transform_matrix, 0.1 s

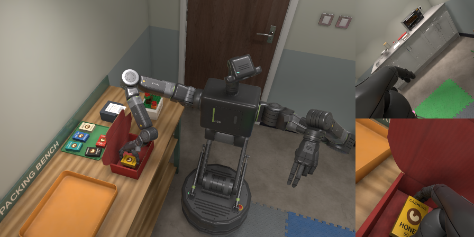R 358 -481 54, 20 1 -98, 2 -100 -1, 80, tips 16 -1 125, 23 94 126, 6 94 125, -10 43 56, -22 42 51. L 445 281 417, 21 -1 -98, -97 15 -21, 96, tips 15 12 123, 24 -106 124, 6 -106 125, -10 -40 66, -21 -39 60. Base. Camera 1175 45 1311, -68 -21 -70, -32 95 2
right matrix: 0.980 0.016 0.200 0.358 0.014 -1.000 0.011 -0.481 0.200 -0.008 -0.980 0.054; gripper: 0.080; thumb: 0.016 -0.001 0.125; index: 0.023 0.094 0.126; middle: 0.006 0.094 0.125; ring: -0.010 0.043 0.056; little: -0.022 0.042 0.051
left matrix: -0.151 -0.965 0.213 0.445 -0.988 0.151 -0.012 0.281 -0.021 -0.212 -0.977 0.417; gripper: 0.096; thumb: 0.015 0.012 0.123; index: 0.024 -0.106 0.124; middle: 0.006 -0.106 0.125; ring: -0.010 -0.040 0.066; little: -0.021 -0.039 0.060
base: 0.000 0.000 0.000

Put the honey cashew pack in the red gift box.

right matrix: 0.978 0.010 0.208 0.358 0.009 -1.000 0.006 -0.481 0.208 -0.004 -0.978 0.033; gripper: 0.065; thumb: 0.015 0.008 0.126; index: 0.023 0.089 0.127; middle: 0.006 0.089 0.125; little: -0.021 0.042 0.052
left matrix: -0.150 -0.965 0.215 0.445 -0.989 0.151 -0.013 0.282 -0.019 -0.215 -0.976 0.418
